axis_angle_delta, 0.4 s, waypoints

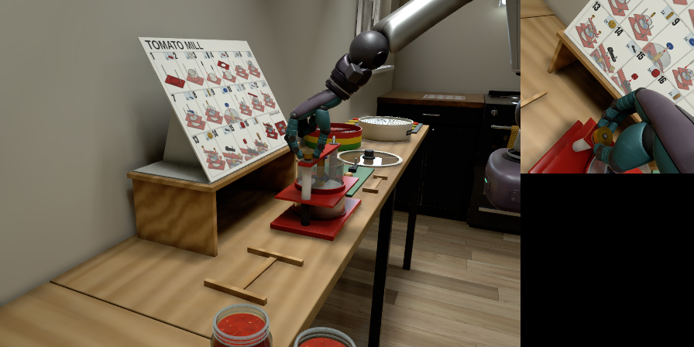R 504 286 184, -1 0 -100, 96 27 -1, 19, tips 15 29 124, 24 63 125, 7 64 126, -10 43 56, -22 42 51. Base. Camera 195 1102 395, 44 -85 -29, -89 -46 0

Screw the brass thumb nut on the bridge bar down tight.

position: 0.1 -0.1 -0.1; rotation: -0.01 -0.01 -1.00 49.7; gripper: 0.4; thumb: 0.1 1.8 -0.5; index: -0.2 -0.7 -0.3; middle: -0.1 -1.0 -0.4; ring: 0.0 0.0 0.0; little: 0.0 0.0 0.0
base: 0.0 0.0 0.0
